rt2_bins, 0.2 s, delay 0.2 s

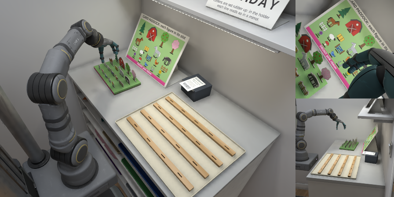R 400 296 239, 9 2 -100, 96 25 9, 70, tips 12 -2 105, 18 81 106, 3 81 105. Base. Camera 36 -516 769, 43 59 -68, 80 -60 -1

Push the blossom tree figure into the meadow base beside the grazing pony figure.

1 128 128 128 128 128 128 34 128 128 128 128 128 128 128 128 128 128 128 128
